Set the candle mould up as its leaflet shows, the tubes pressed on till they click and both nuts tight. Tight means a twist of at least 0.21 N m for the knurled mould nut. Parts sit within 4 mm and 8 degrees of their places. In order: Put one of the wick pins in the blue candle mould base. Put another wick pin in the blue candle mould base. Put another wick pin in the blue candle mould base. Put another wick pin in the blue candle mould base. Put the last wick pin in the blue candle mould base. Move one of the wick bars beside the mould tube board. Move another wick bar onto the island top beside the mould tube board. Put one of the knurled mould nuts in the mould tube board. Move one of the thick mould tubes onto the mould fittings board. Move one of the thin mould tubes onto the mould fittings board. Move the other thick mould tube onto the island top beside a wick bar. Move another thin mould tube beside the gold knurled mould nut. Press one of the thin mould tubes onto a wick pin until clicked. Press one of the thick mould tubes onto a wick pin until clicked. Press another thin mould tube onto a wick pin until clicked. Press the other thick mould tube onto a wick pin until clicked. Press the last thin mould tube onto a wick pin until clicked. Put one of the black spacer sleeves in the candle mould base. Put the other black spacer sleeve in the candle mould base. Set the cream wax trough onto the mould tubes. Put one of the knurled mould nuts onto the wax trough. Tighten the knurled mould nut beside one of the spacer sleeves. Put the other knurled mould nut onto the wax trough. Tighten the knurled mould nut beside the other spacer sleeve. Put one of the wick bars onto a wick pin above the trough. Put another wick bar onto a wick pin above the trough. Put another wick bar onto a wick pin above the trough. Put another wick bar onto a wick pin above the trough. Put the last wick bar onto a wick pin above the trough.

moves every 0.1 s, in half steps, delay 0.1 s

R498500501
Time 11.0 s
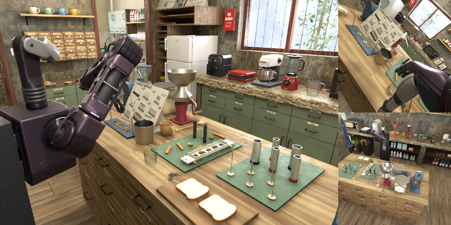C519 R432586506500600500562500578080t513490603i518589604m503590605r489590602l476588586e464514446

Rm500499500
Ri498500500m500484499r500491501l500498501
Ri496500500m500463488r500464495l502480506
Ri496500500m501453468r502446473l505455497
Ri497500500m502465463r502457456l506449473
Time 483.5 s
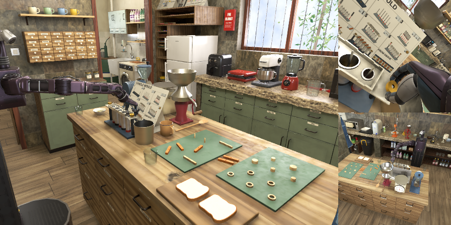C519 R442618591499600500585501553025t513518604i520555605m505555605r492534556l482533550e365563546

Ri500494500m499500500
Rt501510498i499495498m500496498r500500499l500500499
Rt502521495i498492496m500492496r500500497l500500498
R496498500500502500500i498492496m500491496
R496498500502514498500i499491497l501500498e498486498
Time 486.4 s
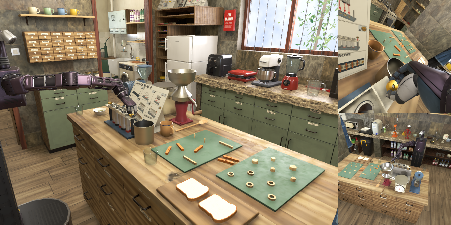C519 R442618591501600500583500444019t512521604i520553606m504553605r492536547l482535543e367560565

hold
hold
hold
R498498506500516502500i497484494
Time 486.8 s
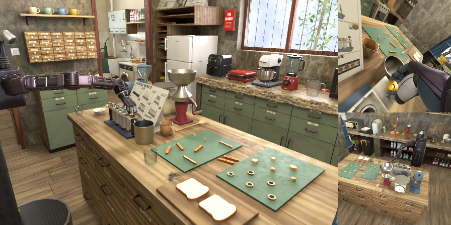C519 R442618591501600500577499436019t512521604i520553606m504553605r492536547l482535543e367561569

R498498506500530502500
R498498506500526500500
hold
hold
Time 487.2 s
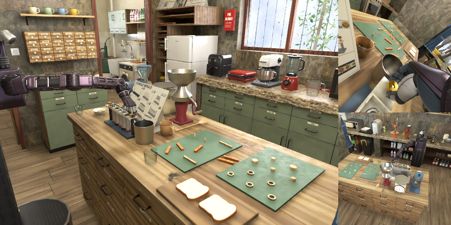C519 R442618591500600500567500426019t512521604i519553606m504553605r492536547l482535543e366564576

hold
R498498502500500500500
hold
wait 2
R498498504502484500500t503516496i499490497m500492497
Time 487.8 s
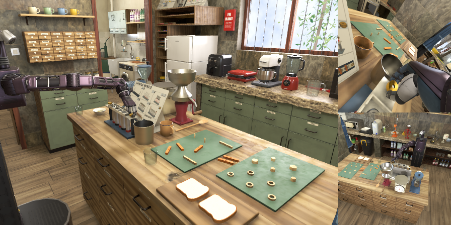C519 R442618591501600499567499425019t512521604i519553606m504553605r492536547l482535543e366564576

R498496506502468500500t501503500i500498500m500499500
R496496506502454502500t500498500i500502500m500502500
R496498506500446502500t500497500i499504500m500504500
R496498506500436500500t500496499i499507499m500506499r500499501l500500501
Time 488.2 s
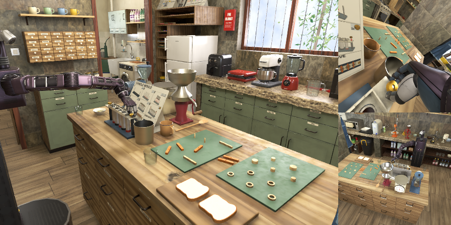C519 R442618591500600500581500441023t512519604i520555606m504555606r492536547l482535543e367561568

R496498504502426500500t501497500i500506499m501505499r500498503l501498502
R496498498502420500500t501500500i501504500m501503500r500499505l500499504e494492426
R496498496500416500500i501501500l500499503
R496498498500418500500t500502500r500500502
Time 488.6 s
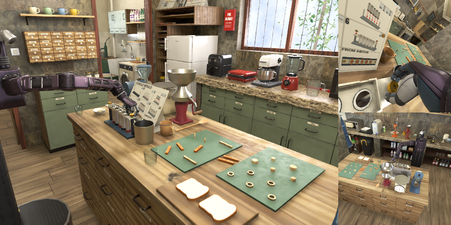C519 R442618592500600500599500487032t512517604i519561605m505561605r492534550l482533545e367559554

R498498500502424500500i500499500r500500503l500500503
R498498500502438498500
R498498500502454498500r500500503
R498498500500474498500l500500501
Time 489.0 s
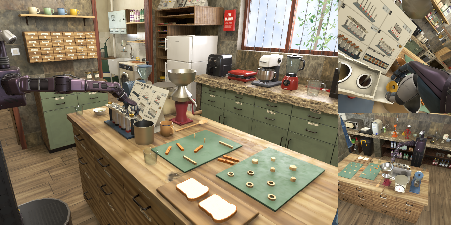C519 R442618592500600500594500533030t512518604i520560605m505561605r492534554l482533549e365561546

hold
R496498500500498500500l501499501
R496498500
Rt500502500
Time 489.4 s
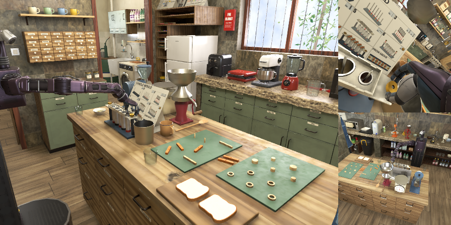C519 R442618591501600500591499541030t513517604i520560605m505561605r492534555l482533550e365563545

Rt500501500
hold
R494498508
R487500517500500502500
R479500521
R473498515
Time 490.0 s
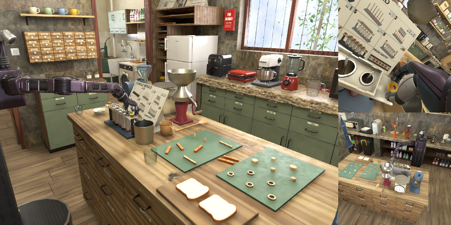C519 R441618593500600500591500541030t513518604i520560605m505561605r492534555l482532550e365562545

R485496485
R509498446
R531498440
R540500466498500500500m500495499
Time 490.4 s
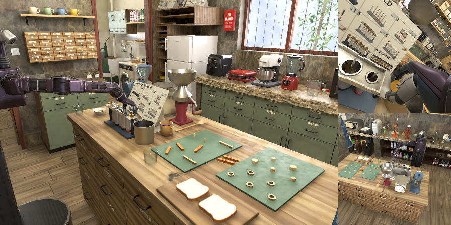C519 R439618591500600500591500541031t513518604i520560606m506564606r492534555l482532550e364562542

R523500513e509504547
R491498562m500499500e508492538
R467496564e499480510
R454496538e495484480
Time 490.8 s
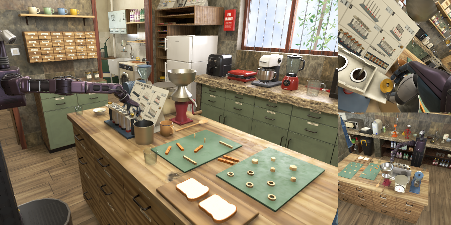C519 R444618590499600499591501541031t509516604i520560606m505560605r492534555l482532550e366563548

R471498486t505506500e492494462
R501500440t501502500e492504462
R528498435
R538498466
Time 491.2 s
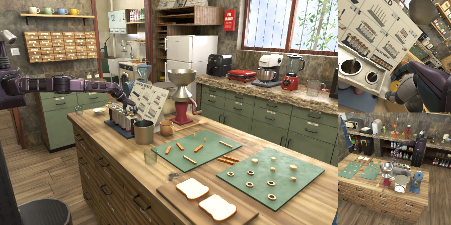C519 R440618591500600500591500541030t513519604i520560606m505563606r492534555l482532550e365561543

R521498515
R491498564
R467498564
R454498536
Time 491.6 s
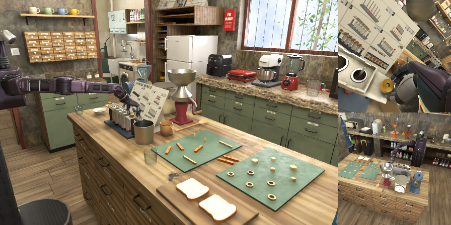C519 R444618590499600499591501541031t509517604i520560606m505560605r492534555l482532550e366563548

R473498487t505505500
R503498440t501501500
R528498435
R538500466
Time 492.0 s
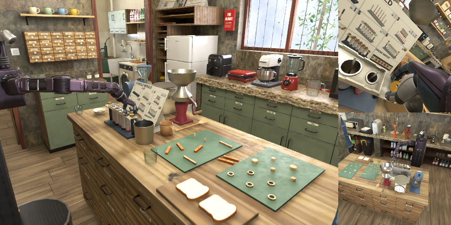C519 R440618591500600500591500541030t513519604i520560606m505563606r492534555l482532550e365562543

R521498515
R491498564e506490538
R475498559
R477496515
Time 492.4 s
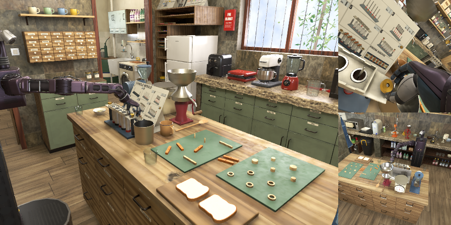C519 R444618590499600499591501541031t509516604i520560606m505560605r492534555l482532550e366563548

R491498479t505506500
hold
R499500490
hold
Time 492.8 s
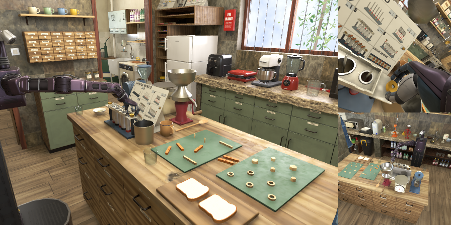C519 R442618591500600500591500541029t513518605i520560606m505560605r492534555l482532550e365561546

Rt499500500
hold
hold
hold
hold
